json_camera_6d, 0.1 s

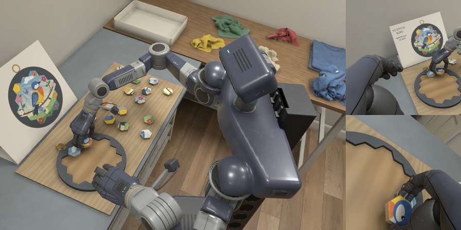R -362 107 1281, -13 67 73, -51 59 -63, 44, tips 15 17 124, 24 77 125, 6 77 125, -10 42 58, -22 41 52. L -135 174 825, -10 21 97, 86 51 -2, 96, tips 15 12 123, 21 -106 124, 4 -106 125, -13 -107 122, -28 -104 102. Base. Camera 1122, 13 -67 -73
{"right": {"position": [-0.362, 0.107, 1.281], "rotation": [0.852, 0.453, -0.264, -0.508, 0.588, -0.630], "gripper": 0.044, "thumb": [0.015, 0.017, 0.124], "index": [0.024, 0.077, 0.125], "middle": [0.006, 0.077, 0.125], "ring": [-0.010, 0.042, 0.058], "little": [-0.022, 0.041, 0.052]}, "left": {"position": [-0.135, 0.174, 0.825], "rotation": [0.502, -0.833, 0.231, 0.859, 0.511, -0.023], "gripper": 0.096, "thumb": [0.015, 0.012, 0.123], "index": [0.021, -0.106, 0.124], "middle": [0.004, -0.106, 0.125], "ring": [-0.013, -0.107, 0.122], "little": [-0.028, -0.104, 0.102]}, "base": [0.000, 0.000, 0.000]}

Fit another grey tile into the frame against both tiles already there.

{"right": {"position": [-0.356, 0.129, 1.272], "rotation": [0.918, 0.360, -0.168, -0.376, 0.649, -0.661], "gripper": 0.030, "thumb": [0.015, 0.024, 0.123], "index": [0.023, 0.075, 0.124], "middle": [0.006, 0.073, 0.124], "ring": [-0.010, 0.042, 0.057], "little": [-0.021, 0.041, 0.053]}, "left": {"position": [-0.135, 0.174, 0.825], "rotation": [0.502, -0.833, 0.232, 0.859, 0.511, -0.024], "gripper": 0.096, "thumb": [0.015, 0.012, 0.123], "index": [0.021, -0.106, 0.124], "middle": [0.004, -0.106, 0.125], "ring": [-0.013, -0.107, 0.122], "little": [-0.028, -0.104, 0.102]}, "base": [0.000, 0.000, 0.000]}
